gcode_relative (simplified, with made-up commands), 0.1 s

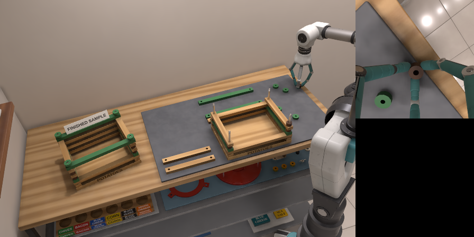R 435 -615 23, 1 0 -100, -98 18 -1, 18, tips 0 -14 199, 15 8 199, -13 8 199. Base. Camera -151 800 1144, 55 -50 -66, -74 -67 -11

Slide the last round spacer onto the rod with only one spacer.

G91 G1 X0.3 Y0.1 Z6.6 A0.0 B0.0 C0.0 S3.4
M100 (index) -1.0 -0.3 -0.5
